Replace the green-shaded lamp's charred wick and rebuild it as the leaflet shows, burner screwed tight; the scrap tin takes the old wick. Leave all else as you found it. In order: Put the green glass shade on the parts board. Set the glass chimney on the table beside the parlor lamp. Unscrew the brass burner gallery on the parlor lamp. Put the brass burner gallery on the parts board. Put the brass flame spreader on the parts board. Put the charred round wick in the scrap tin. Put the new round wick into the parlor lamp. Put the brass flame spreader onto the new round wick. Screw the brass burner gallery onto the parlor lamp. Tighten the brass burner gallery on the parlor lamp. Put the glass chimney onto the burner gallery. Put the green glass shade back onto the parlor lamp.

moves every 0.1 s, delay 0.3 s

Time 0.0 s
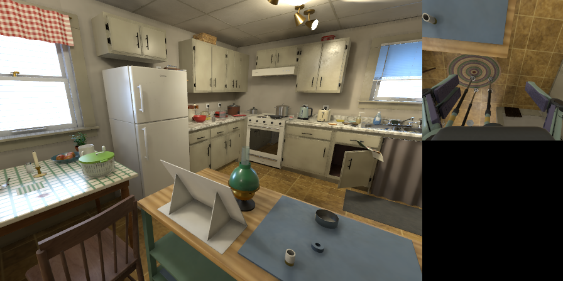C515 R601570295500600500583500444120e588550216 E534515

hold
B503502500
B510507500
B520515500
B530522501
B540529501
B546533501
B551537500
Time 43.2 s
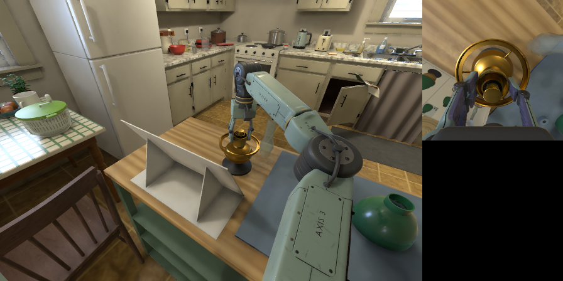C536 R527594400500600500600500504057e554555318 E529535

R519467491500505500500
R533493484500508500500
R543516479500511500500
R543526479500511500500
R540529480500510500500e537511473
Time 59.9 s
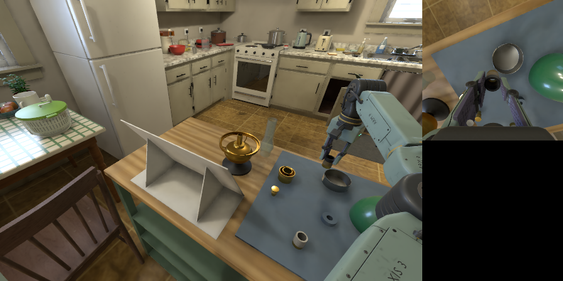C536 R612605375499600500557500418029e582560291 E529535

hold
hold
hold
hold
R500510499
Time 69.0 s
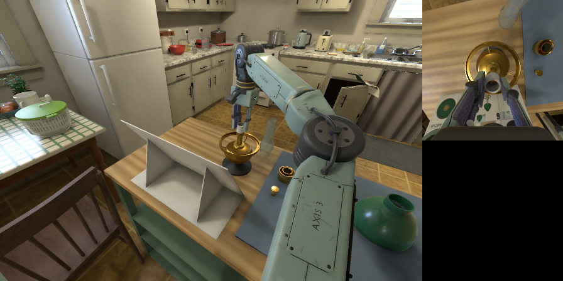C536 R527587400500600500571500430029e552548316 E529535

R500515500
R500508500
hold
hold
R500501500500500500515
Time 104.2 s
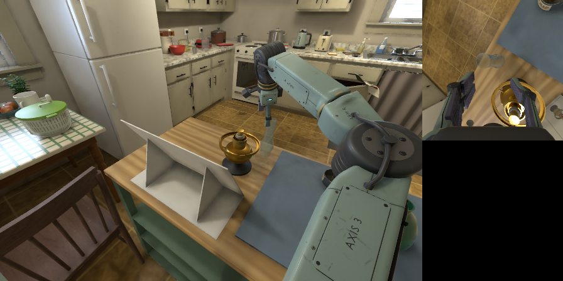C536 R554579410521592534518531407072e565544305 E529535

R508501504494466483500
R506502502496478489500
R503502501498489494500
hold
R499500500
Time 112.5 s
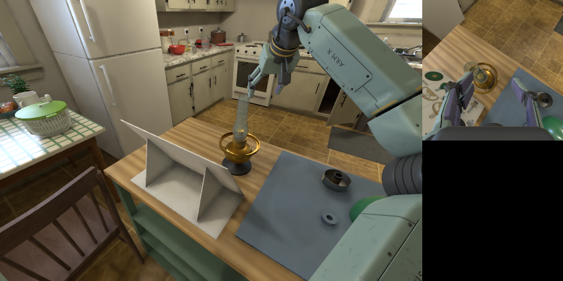C536 R547548385501585552600500498076e580544284 E529535

R541523466502508500500
R541524466502508499500
R541523466502508499500
R542524466502509500500e511526458
R541523466502509500500e508527460
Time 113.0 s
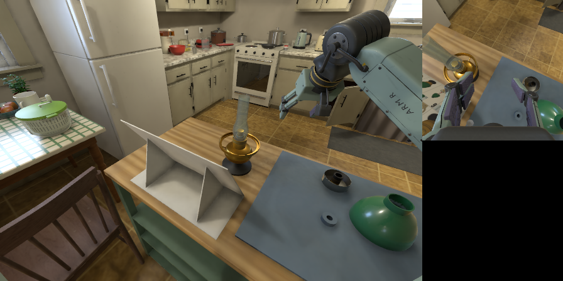C536 R567558369508583556599500486076e593555260 E529535

R541523467501508499500
R541523467501508499500
R541523466502508500500
R542523465502508499500
R541523466502508499500
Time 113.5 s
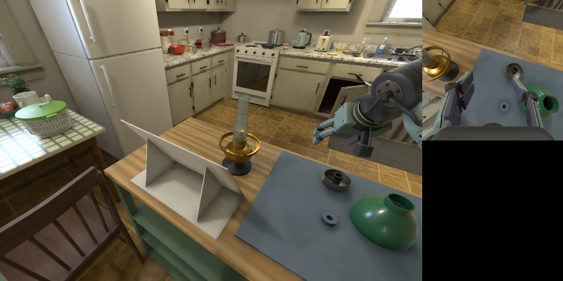C536 R591572350518580557595500469076e597568238 E529535

R540523467502508499500
R541523467502508499500e491525468
R541522467502508499500e490526472
R537521469502508499500
R529516476501506499500
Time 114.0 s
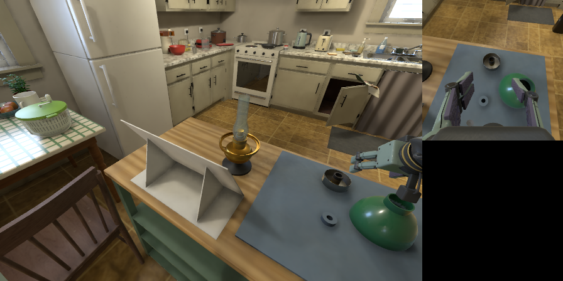C536 R611583333527577558590500457076e593582218 E529535

R520511484501504499500
R510505492500502499500
hold
hold
hold
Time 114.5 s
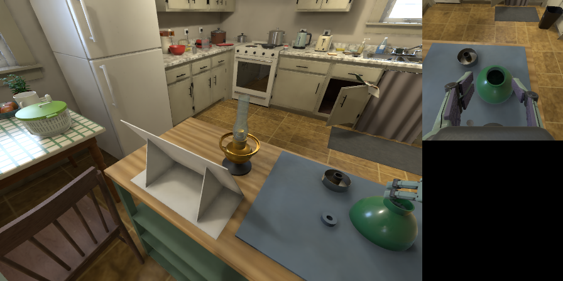C536 R626591321534575557586500448076e589590209 E529535

R503506505
R506514509
R509522514
R510524516
R508520514
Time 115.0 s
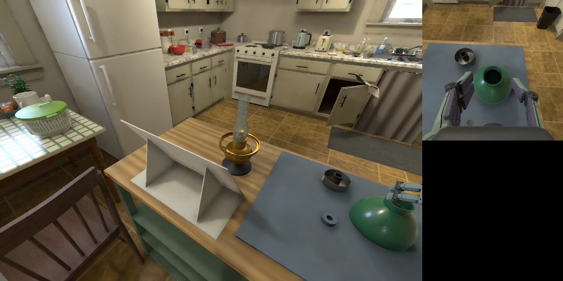C536 R627593322534575556585500448076e590591210 E529535

R506514509
R502506505
hold
R500500500
hold
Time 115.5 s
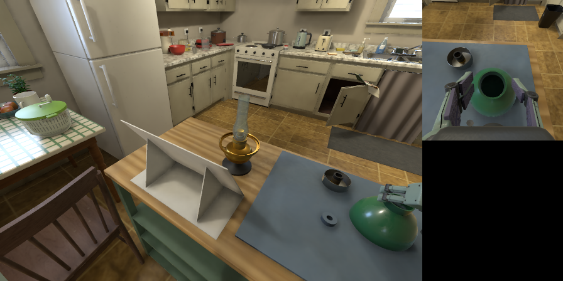C536 R631603329534575556585500448076e591594214 E529535

hold
hold
R500500500500500500474
hold
hold
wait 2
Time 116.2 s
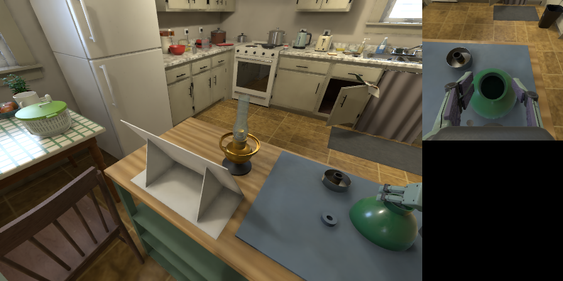C536 R631603329534575556585500448073e591594214 E529535

hold
hold
hold
R499494500500500500490
R498483501
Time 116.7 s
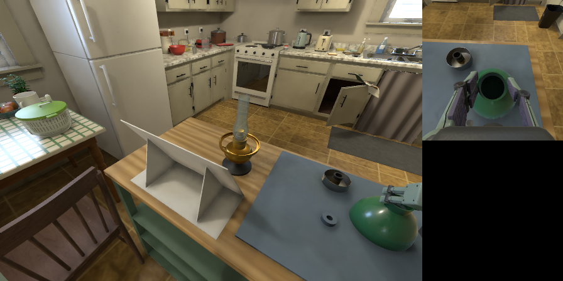C536 R631603329534575556585500448057e591594214 E529535

R492470506500499500500
R482460512500498500500e508479515
R473459519500496500500e508477519
R467462523500495499500
R464464525501495499500
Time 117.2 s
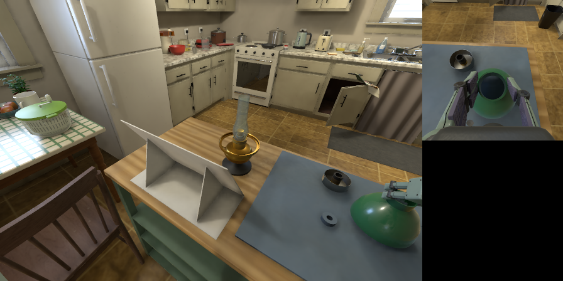C536 R629595330534575556586500449057e593588217 E529535

R464466525501494500500
R464465525501494500500
R465467524500495500500
R463466525500494500500
R464466525500494500500e500476531
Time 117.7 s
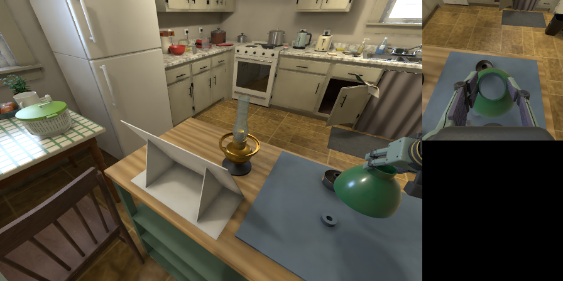C536 R611576342528575559590500457057e596575229 E529535

R465466525501495500500
R464467525501495500500
R464466525501495500500
R465467524500495500500
R464465524500494500500
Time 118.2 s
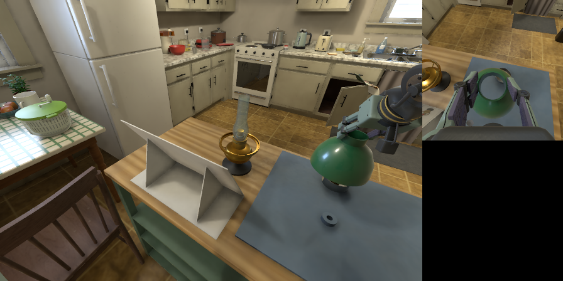C536 R593558355523575562594500465057e595560246 E529535

R464466524501494499500
R464467524501495499500
R464466525501495500500
R465466524501495500500e481478533
R465466524501494500500
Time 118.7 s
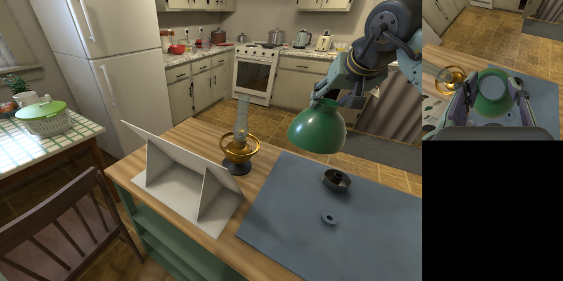C536 R574540368517575564597500475057e589545262 E529535

R463467525501494500500
R463469526501495500500e473485539
R460477527501494499500e473492540
R458490529501494499500e475494534
R457496530501494500500e476496531
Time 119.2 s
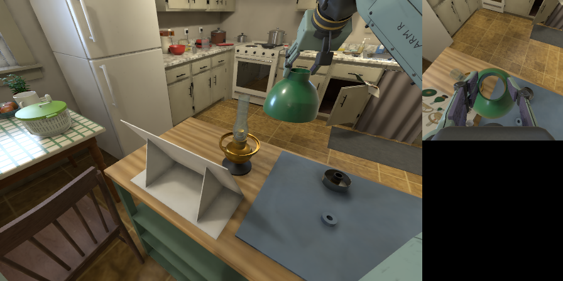C536 R555523381510576565599500485057e577534281 E529535

R457498529501494500500e474503535
R463500525500494500500e476506531
R474500518500496500500
R486498509501498500500
hold
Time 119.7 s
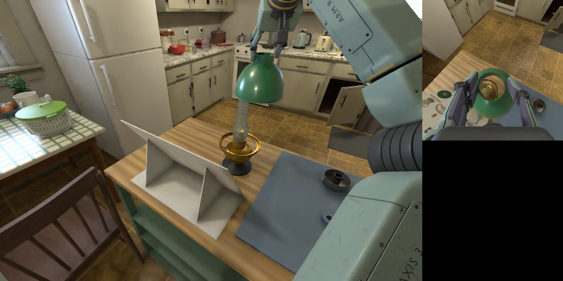C536 R531519397502576565600500497057e563533299 E529535

R499500500
hold
hold
R500512499
R499526499
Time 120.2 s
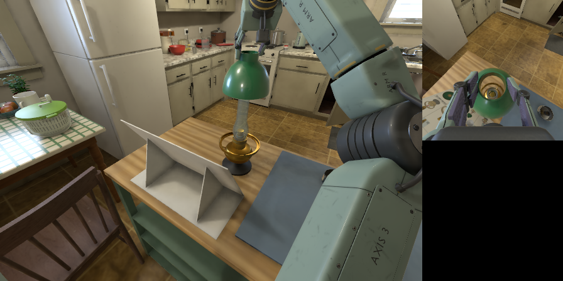C536 R527519400501575566600500499057e561533301 E529535

R500540500
R500548500
R500551500
R500552499e518532498
R500551499
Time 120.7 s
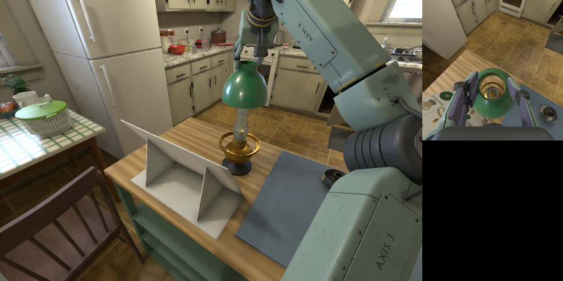C536 R527531400502575566600500498057e568541299 E529535

R500551499
R500551499
R500546499
R500536500e507522498
R500525500
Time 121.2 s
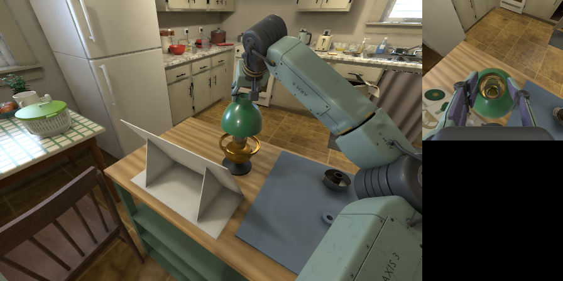C536 R527559400501575566600500498057e577557297 E529535

R500516499
R500510499
R500506500
hold
hold
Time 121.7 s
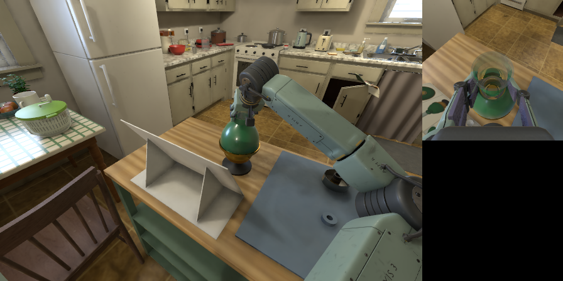C536 R527574400501575566600500498057e580565296 E529535

R500501500499500500523
hold
hold
hold
hold
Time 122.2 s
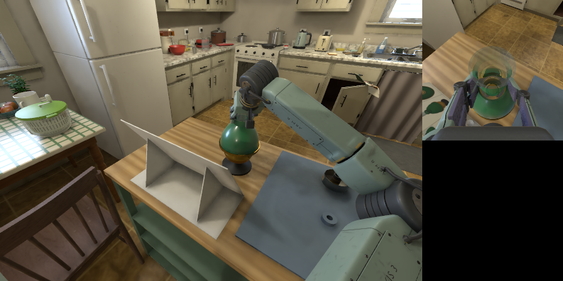C536 R527575400501575566600500499062e580565296 E529535

hold
R500498495
R500493486
R500487474
R499482462
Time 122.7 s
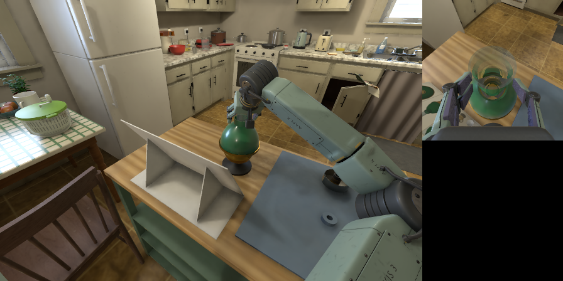C536 R527575399501576566600500499080e580565296 E529535

R499480455e513494477
R499479455e511495479
R500483462
R500488474
R500493484
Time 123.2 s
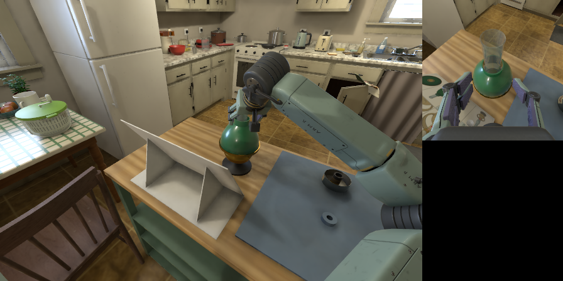C536 R527566380501575566600500499080e585562286 E529535

hold
hold
R500500500500500500500
R500500500
hold
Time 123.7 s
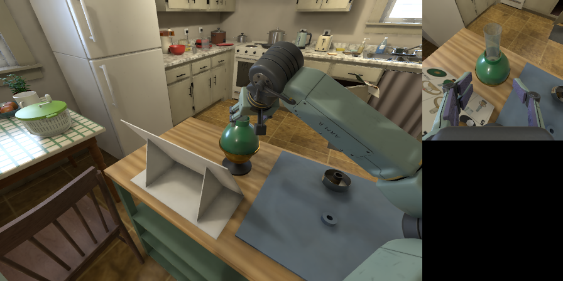C536 R527562372501575566600500499080e587560282 E529535

hold
hold
hold
hold
hold
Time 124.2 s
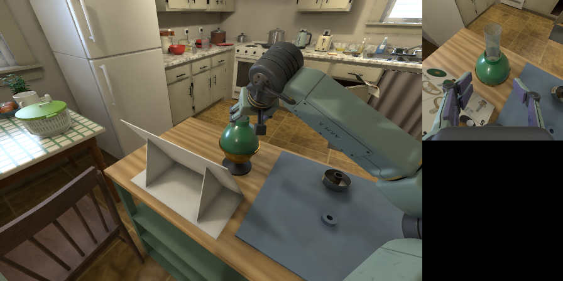C536 R527562372501575566600500499080e587560282 E529535

hold
hold
hold
hold
hold
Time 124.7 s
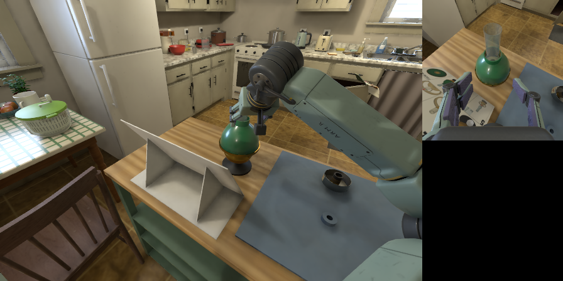C536 R527562372501575566600500499080e587560282 E529535

done
